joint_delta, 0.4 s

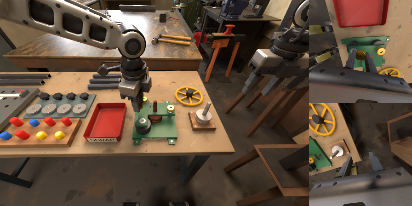R joints 128 63 -123 104 -74 88 -138, 419 -323 982, 0 0 -100, -10 -99 0, 50. L joints 121 17 -124 102 117 -64 144, 413 55 924, 0 0 -100, 96 -27 0, 27. Torso joints 358. Base. Head 0 46. Camera 121 0 1233, 70 0 -72, 0 -100 0

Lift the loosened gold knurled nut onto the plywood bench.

R500501500501500500500500 L413510524255498409065489 B500500500 E500499
